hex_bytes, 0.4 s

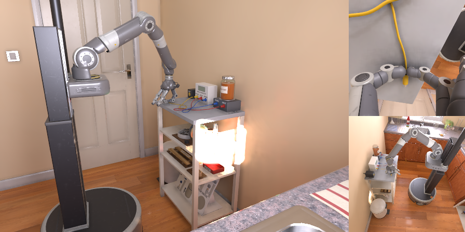R -47 428 1705, -3 100 -3, -74 -5 -67, 0, tips 0 -14 156, 30 118 163, 0 9 157, -30 118 163. Base. Camera 1292, 0 30 95, 100 1 0

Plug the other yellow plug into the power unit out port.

80881C5F9800800800FFF80080881080077F8548007F0807800780854800800800
